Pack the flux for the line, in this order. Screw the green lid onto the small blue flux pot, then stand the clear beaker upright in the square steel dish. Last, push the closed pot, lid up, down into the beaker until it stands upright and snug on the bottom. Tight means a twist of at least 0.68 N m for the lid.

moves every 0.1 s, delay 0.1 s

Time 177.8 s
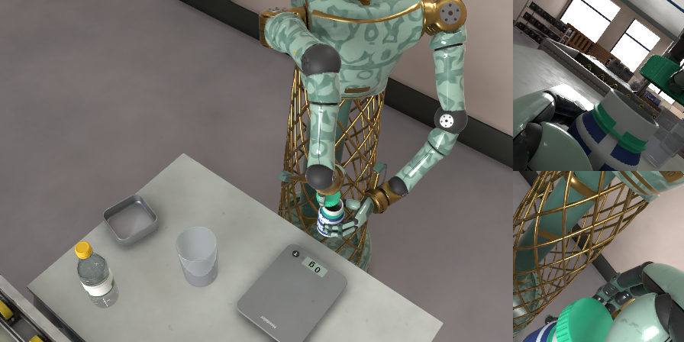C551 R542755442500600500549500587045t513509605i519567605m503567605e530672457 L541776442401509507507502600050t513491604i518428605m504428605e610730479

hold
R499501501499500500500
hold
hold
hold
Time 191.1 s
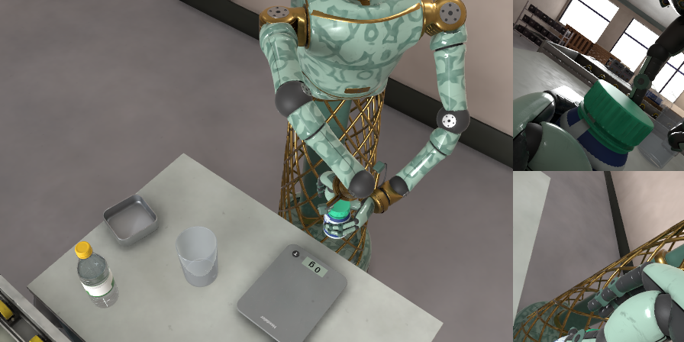C551 R538759443499600499467500594050t516511607i517572608m503575607e517687451 L541775442401512507507504600038t512484603i517432605m504435604e611729479

R459477493496490509500t497485496m500510498
R454483488496489510500t500497499
R451488486495489511500t501503501e489486503
R450491485494488511500t501503501
R450493484493488511500
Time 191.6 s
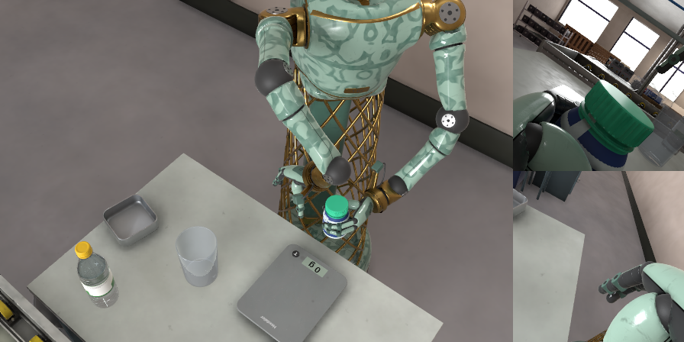C551 R513750436483598489450501587081t513488603i518589604m503590605e507674452 L540776442401513507507504600038t512484603i517432605m504435604e611729479

R450493484493488511500
R449493485493487511500
R450494484492487510500
R451497484491488509500
R457504484492490508500
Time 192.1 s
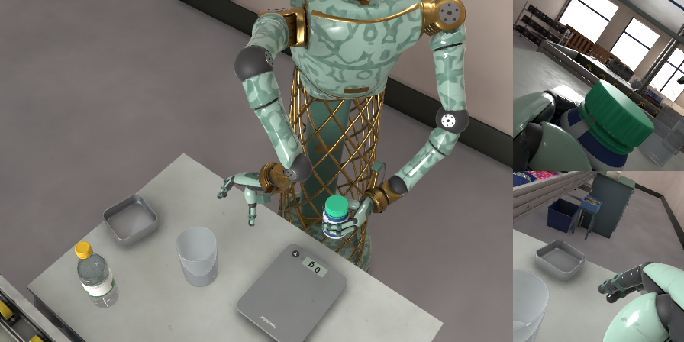C551 R482746426469590469430501571081t513489603i518589604m503590605e496668456 L540776442401513507507504600038t512484603i517432605m504435604e611729479

R466510485493491507500
R479511489495494505500
R490509494497497503500 Lt504476494i500517498
R497505498
hold
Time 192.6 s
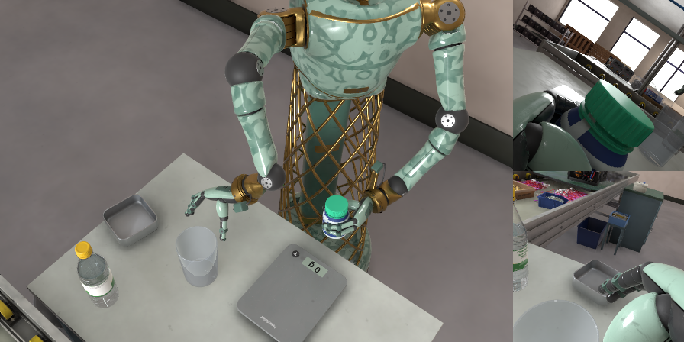C551 R471751420466585460424500565081t513489603i518589604m503590605e494672455 L540776442401513507507504600038t512484603i518432604m504435604e611729479

hold
hold
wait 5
Rt500499500i500501499
Rt500494498i500507497m500504499
Rt498487493i500514492m500511494
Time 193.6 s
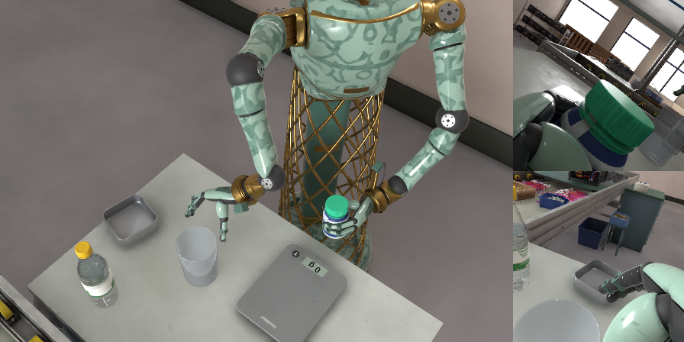C551 R471751420466585460424500564081t513489603i518589604m503590605e494673455 L540776442401513507507504600038t512484603i518432604m504435604e611729479

Rt499484489i500515490m500517489 Lt505476494m499505498
Rt500486489i500514489m500516488
Rt501491492i500510492m500511491
hold
Rt500498498i500502498
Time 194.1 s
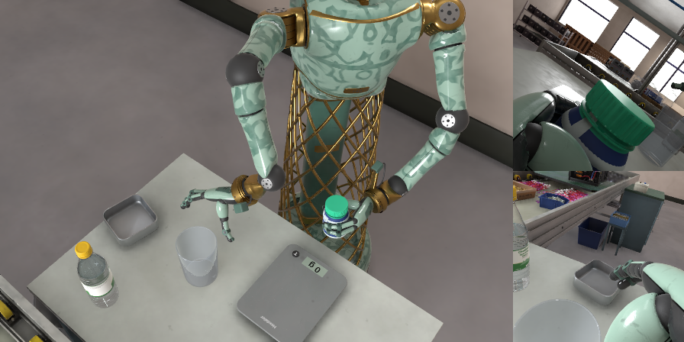C551 R471751420466585460424500564081t512471591i518608592m503608593e494673455 L540776442401513507507504600038t514484603i518432604m503436604e611729479

hold
R500502500t500504504i500494505m501495504
R498507498i500494504
R496513496t500504503i500495504
R493518493t500503502m500497503
